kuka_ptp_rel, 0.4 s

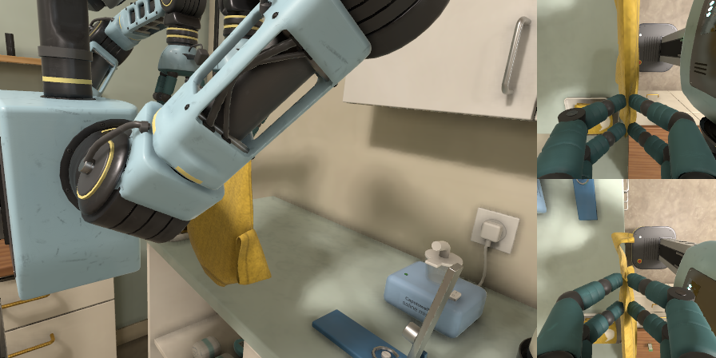R joints 152 42 -99 117 -35 98 76, 269 -113 1223, 0 0 -100, -100 0 0, 1, tips 19 -10 129, 19 7 129, -19 7 129, -19 -9 130. L joints 143 38 -90 116 143 -100 82, 268 94 1223, -1 0 -100, -100 0 1, 0, tips 19 9 129, 19 -7 129, -19 -8 129, -19 8 129. Torso joints 694. Base. Camera -47 -575 1288, 62 74 -25, 78 -63 8

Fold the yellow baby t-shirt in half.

R: GRIP(0.0)
L: PTP_REL {A1 0.03, A2 -0.11, A3 0.04, A4 -0.15, A5 0.05, A6 -0.05, A7 0.01}
